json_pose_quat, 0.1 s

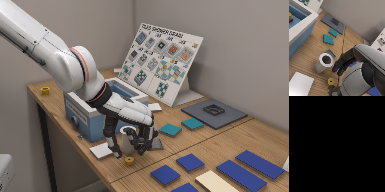R 146 -448 48, 0 0 -100, 41 -91 0, 40, tips 21 36 176, 33 97 178, 9 97 178, -14 57 94, -30 55 85. Base. Camera -486 -464 492, 91 -4 -41, -3 -100 1
{"arm": {"position": [0.146, -0.448, 0.048], "rotation": [0.000, 0.978, 0.207, -0.001], "gripper": 0.040, "thumb": [0.021, 0.036, 0.176], "index": [0.033, 0.097, 0.178], "middle": [0.009, 0.097, 0.178], "ring": [-0.014, 0.057, 0.094], "little": [-0.030, 0.055, 0.085]}, "base": [0.000, 0.000, 0.000]}

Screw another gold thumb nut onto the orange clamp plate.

{"arm": {"position": [0.145, -0.446, 0.042], "thumb": [0.022, 0.036, 0.176], "index": [0.033, 0.096, 0.178], "middle": [0.009, 0.098, 0.178], "little": [-0.030, 0.056, 0.084]}}
